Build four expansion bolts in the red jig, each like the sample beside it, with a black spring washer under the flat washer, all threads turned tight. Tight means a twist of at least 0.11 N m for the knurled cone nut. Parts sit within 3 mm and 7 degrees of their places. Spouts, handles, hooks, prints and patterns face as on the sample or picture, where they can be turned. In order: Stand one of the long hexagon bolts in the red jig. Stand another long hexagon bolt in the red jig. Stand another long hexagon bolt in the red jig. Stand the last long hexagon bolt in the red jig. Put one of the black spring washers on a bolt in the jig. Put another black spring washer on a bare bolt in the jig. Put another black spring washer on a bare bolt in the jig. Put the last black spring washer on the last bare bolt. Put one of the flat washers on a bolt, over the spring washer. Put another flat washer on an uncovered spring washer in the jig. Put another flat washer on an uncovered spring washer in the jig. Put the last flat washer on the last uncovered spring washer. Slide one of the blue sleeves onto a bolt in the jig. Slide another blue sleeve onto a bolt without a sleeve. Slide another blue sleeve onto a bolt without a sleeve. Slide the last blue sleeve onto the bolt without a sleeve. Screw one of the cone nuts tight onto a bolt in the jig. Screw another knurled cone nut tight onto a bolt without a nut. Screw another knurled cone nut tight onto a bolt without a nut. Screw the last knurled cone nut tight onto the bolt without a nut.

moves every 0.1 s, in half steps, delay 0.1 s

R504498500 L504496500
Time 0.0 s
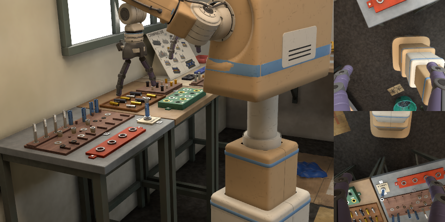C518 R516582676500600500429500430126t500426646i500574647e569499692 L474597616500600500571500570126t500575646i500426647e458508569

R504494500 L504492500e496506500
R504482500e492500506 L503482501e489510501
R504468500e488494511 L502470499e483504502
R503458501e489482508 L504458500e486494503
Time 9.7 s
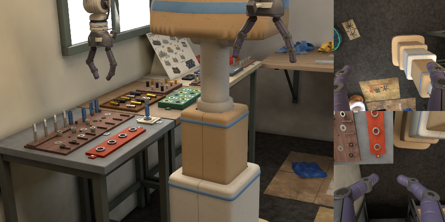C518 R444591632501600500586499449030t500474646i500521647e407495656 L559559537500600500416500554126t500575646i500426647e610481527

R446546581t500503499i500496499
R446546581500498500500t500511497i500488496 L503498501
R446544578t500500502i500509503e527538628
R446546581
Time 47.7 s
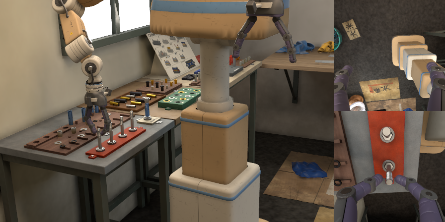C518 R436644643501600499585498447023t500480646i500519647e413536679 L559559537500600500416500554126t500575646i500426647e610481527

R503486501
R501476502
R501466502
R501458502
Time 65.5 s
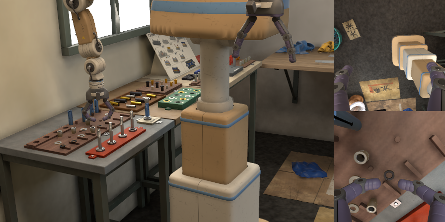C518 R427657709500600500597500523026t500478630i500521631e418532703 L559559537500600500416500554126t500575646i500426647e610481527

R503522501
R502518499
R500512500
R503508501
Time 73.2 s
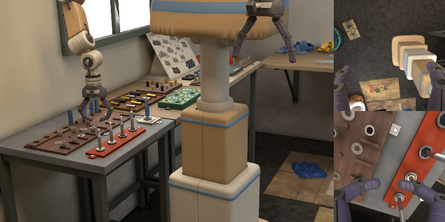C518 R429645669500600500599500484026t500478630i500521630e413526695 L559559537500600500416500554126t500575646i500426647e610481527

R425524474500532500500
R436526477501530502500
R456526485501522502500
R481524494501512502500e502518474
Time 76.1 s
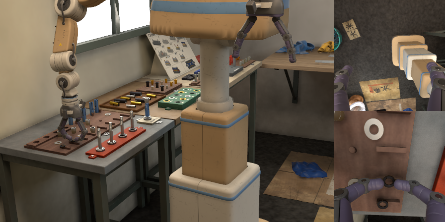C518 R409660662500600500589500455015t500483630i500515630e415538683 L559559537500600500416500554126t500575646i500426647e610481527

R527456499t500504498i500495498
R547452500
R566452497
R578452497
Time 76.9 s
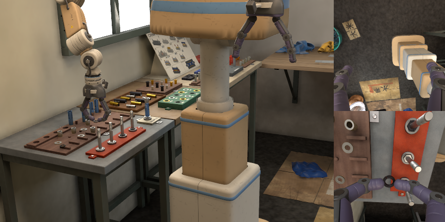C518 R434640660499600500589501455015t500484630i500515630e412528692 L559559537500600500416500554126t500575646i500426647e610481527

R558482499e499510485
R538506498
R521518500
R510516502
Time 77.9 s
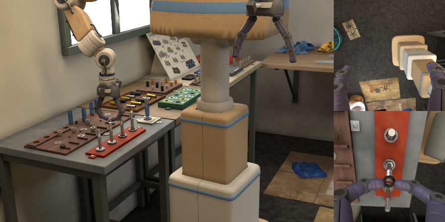C518 R445641660500600500589500455015t500484630i500515630e413532689 L559559537500600500416500554126t500575646i500426647e610481527

R504506503
R501506502
R501506502
R503506501
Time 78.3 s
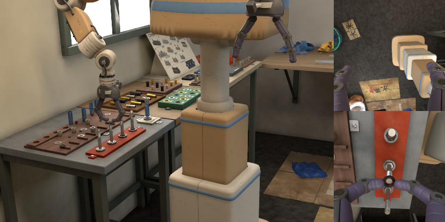C518 R445642660500600500589500455015t500484630i500515630e413533688 L559559537500600500416500554126t500575646i500426647e610481527

R501512502
R501522502
R503532501
R503536501
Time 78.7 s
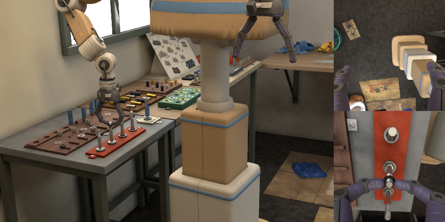C518 R445646660500600500589500455015t500484630i500515630e414535687 L559559537500600500416500554126t500575646i500426647e610481527

R501538502
R501538502
R503538501
R503534501
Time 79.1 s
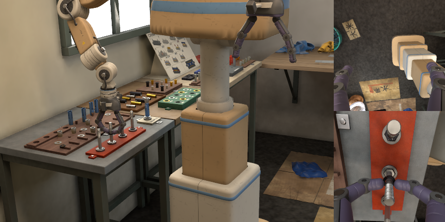C518 R445655660500600500589500455015t500484630i500515630e416541685 L559559537500600500416500554126t500575646i500426647e610481527

R501524502
R501512502
R503504501
hold
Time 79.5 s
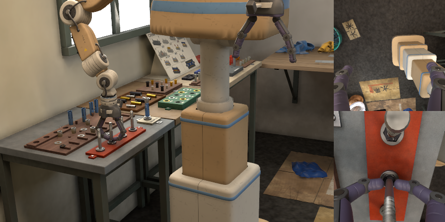C518 R445661660500600500589500455015t500484630i500515630e419545683 L560559537500600500416500554126t500575646i500426647e610481527

hold
hold
Rt500502499i500497499
Rt500499500i500499500
Rt500498500i500502500
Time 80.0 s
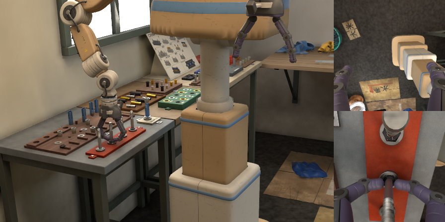C518 R445661660500600500589500455015t500484630i500515630e419545683 L560559537500600500416500554126t500575646i500426647e610481527

Rt500495500i500505500
Ri500506500
hold
hold
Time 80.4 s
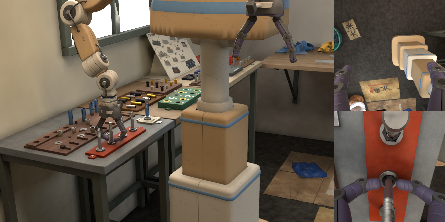C518 R445661660500600500589500455024t500479630i500519630e419545683 L560559537500600500416500554126t500575646i500426647e610481527

hold
R501490502
R501476502
R501456502
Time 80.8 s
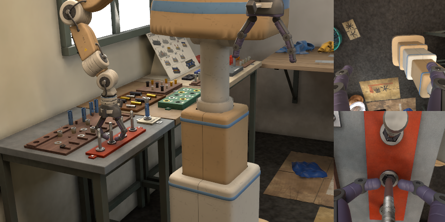C518 R445659660500600500589500455026t500478630i500521631e418544683 L559559537500600500416500554126t500575646i500426647e610481527

R501436502
R495420498e475446518
R482414496
R458438493
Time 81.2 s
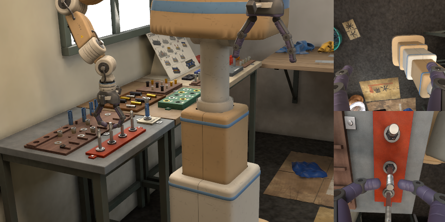C518 R444645660500600499589500455026t500478630i500521631e414536687 L560559537500600500416500554126t500575646i500426647e610481527

R425486487
R405520483
R402530482
R402530482
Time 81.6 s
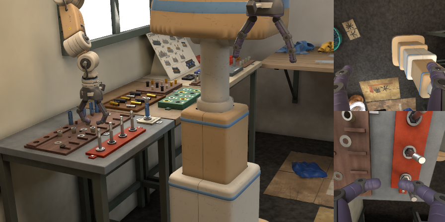C518 R427643656500600500589500455026t500478630i500521631e412529689 L559559537500600500416500554126t500575646i500426647e610481527

R404530481
R409528483
R425524487
R446522492
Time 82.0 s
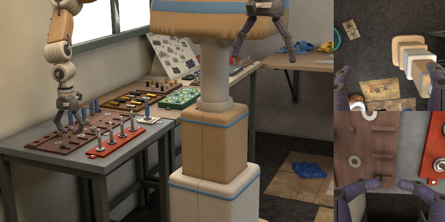C518 R406650652500600500589500455026t500478630i500521631e412532682 L559559537500600500416500554126t500575646i500426647e610481527

R473520496
R490516498
hold
hold
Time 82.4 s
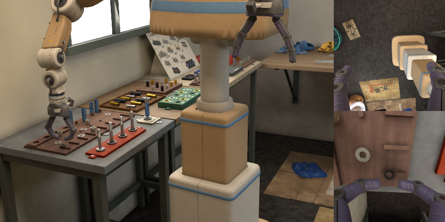C518 R401655651500600500589500455026t500478630i500521631e413536677 L559559537500600500416500554126t500575646i500426647e610481527

hold
R503508501
R504518503
R502520504
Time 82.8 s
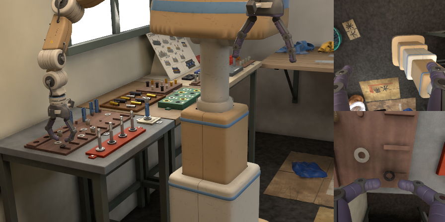C518 R401657651500600500589500455026t500478630i500521631e414537676 L559559537500600500416500554126t500575646i500426647e610481527

R503518501
R503512501
R503506501
R503502501
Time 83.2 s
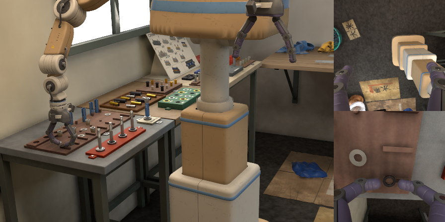C518 R401661651500600500589500455026t500478630i500521631e415541674 L559559537500600500416500554126t500575646i500426647e610481527

hold
hold
R501498502t500506500i500495500
hold
hold
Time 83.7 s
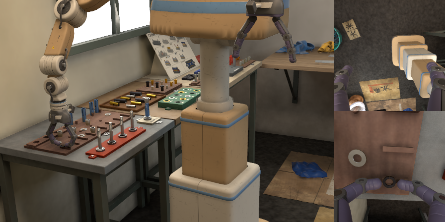C518 R401661651500600500589500455021t500481630i500519630e416542674 L559559537500600500416500554126t500575646i500426647e610481527

Rt500498500i500496501
Ri500496501
Ri500495501
Ri500495500
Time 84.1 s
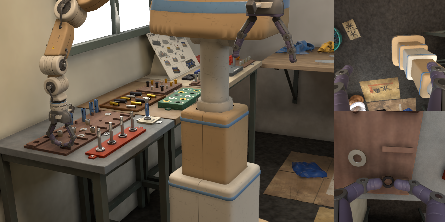C518 R401661651500600500589500455017t500481630i500514631e416542674 L559559537500600500416500554126t500575646i500426647e610481527

Rt500502499i500499499
Rt500505498i500497498
Ri500497498
R503496501i500495498
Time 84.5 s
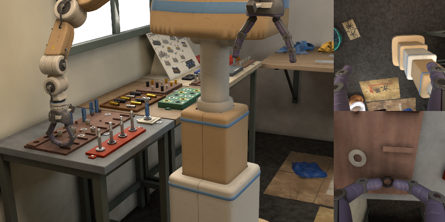C518 R401661651500600500589500455015t500481630i500513630e416542674 L559559537500600500416500554126t500575646i500426647e610481527

R503490501t500504499
R503482501
R506470499
R516458496
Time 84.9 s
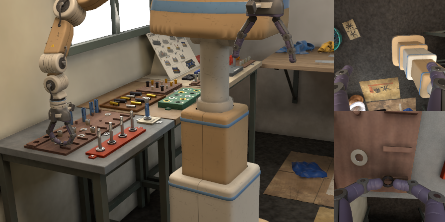C518 R401659651500600500589500455015t500482630i500513631e415540675 L559559537500600500416500554126t500575646i500426647e610481527

R535452493e482466514
R555450489
R572452487
R580452485
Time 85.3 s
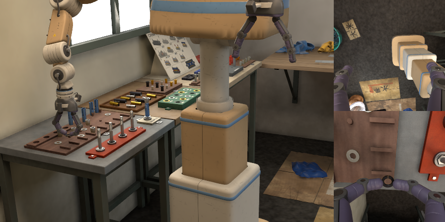C518 R410649649499600500589501455015t500482630i500513631e412533680 L559559537500600500416500554126t500575646i500426647e610481527

R584452483
R582454484
R576460485
R565472486
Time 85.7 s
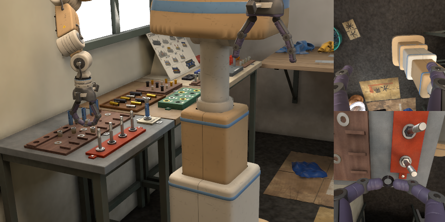C518 R427639646499600500589501455015t500482630i500513631e411530682 L559559537500600500416500554126t500575646i500426647e610481527

R549494490
R531514495
R515518499
R504512500
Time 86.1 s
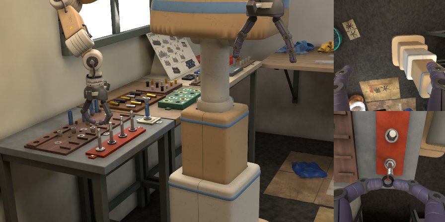C518 R436639644500600500589500455015t500482630i500513631e411533679 L560559537500600500416500554126t500575646i500426647e610481527

R501506502
hold
hold
hold
R503502501
